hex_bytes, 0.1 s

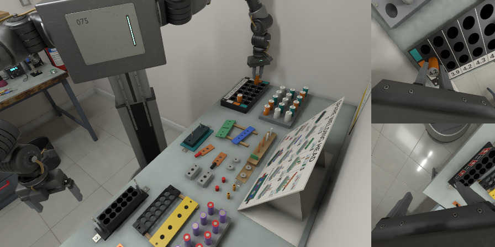R -460 570 353, 0 100 0, 97 0 25, 110. L 334 632 1108, 0 100 0, -99 0 -12, 25. Base. Camera 713, -7 64 76, 99 12 0

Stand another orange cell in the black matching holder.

8008008008008008000007FF80184B800800800FFD800800800
